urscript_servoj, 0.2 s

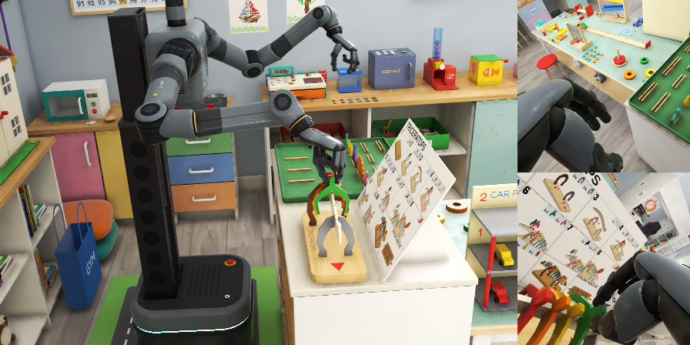R joints -19 69 19 105 39 -57 25, 491 -642 207, 6 -30 -95, 93 -32 16, 2, tips 16 32 123, 24 56 125, 6 45 64, -14 43 56. L joints 39 37 0 91 60 -97 7, 633 275 255, -22 -24 -95, -92 36 12, 42, tips 17 -17 124, 26 -76 125, 6 -76 124, -13 -40 66. Torso joints 635. Base. Camera 344 -1961 814, -2 92 -40, 100 0 -6
servoj([-0.3254, 1.2073, 0.3262, 1.8268, 0.6806, -1.0024, 0.4446]) # right
rq_move(249) # right
set_thumb([0.016, 0.032, 0.123]) # right
set_index([0.024, 0.056, 0.125]) # right
set_middle([0.006, 0.045, 0.064]) # right
set_ring([-0.014, 0.043, 0.056]) # right
servoj([0.6803, 0.6425, -0.0023, 1.5861, 1.0414, -1.6977, 0.1201]) # left
rq_move(143) # left
set_thumb([0.017, -0.017, 0.124]) # left
set_index([0.026, -0.076, 0.125]) # left
set_middle([0.006, -0.076, 0.124]) # left
set_ring([-0.013, -0.040, 0.066]) # left
set_torso([0.635])
set_base([0.000, 0.000, 0.0000])

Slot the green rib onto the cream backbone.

servoj([-0.3258, 1.1976, 0.3049, 1.8179, 0.6607, -0.9802, 0.4542]) # right
rq_move(255) # right
set_thumb([0.019, 0.042, 0.120]) # right
set_index([0.023, 0.047, 0.121]) # right
set_ring([-0.013, 0.043, 0.056]) # right
set_index([0.027, -0.076, 0.125]) # left
set_middle([0.006, -0.077, 0.124]) # left
set_base([0.000, 0.000, 0.0002])
